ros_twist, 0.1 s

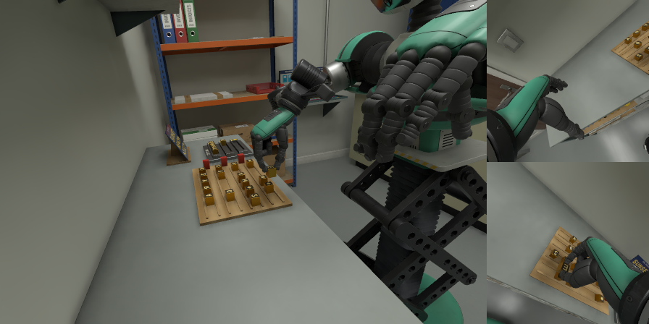R 475 60 90, 0 0 -100, 100 6 0, 6, tips 15 31 124, 16 61 125, 7 44 67, -10 40 59, -21 39 54. L 402 361 234, 0 0 -100, -100 0 0, 96, tips 15 12 123, 21 -106 124, 4 -106 125, -12 -107 122, -28 -104 102. Camera 623 563 317, -15 -91 -37, -98 19 -8

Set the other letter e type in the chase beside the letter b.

right_twist: {linear: {x: 0.038, y: -0.226, z: 0.011}, angular: {x: 0.00, y: 0.00, z: 0.00}}
right_gripper: {position: 0.000}
right_thumb: {thumb_x: 0.000, thumb_y: 0.000, thumb_z: 0.000}
right_index: {index_x: 0.000, index_y: 0.000, index_z: 0.000}
right_middle: {middle_x: 0.000, middle_y: 0.000, middle_z: -0.009}
right_ring: {ring_x: 0.001, ring_y: 0.006, ring_z: -0.012}
right_little: {little_x: -0.005, little_y: 0.010, little_z: -0.011}
left_twist: {linear: {x: 0.000, y: 0.000, z: 0.000}, angular: {x: 0.00, y: 0.00, z: 0.00}}
left_gripper: {position: 0.096}
left_thumb: {thumb_x: 0.000, thumb_y: 0.000, thumb_z: 0.000}
left_index: {index_x: 0.000, index_y: 0.000, index_z: 0.000}
left_middle: {middle_x: 0.000, middle_y: 0.000, middle_z: 0.000}
left_ring: {ring_x: 0.000, ring_y: 0.000, ring_z: 0.000}
left_little: {little_x: 0.000, little_y: 0.000, little_z: 0.000}
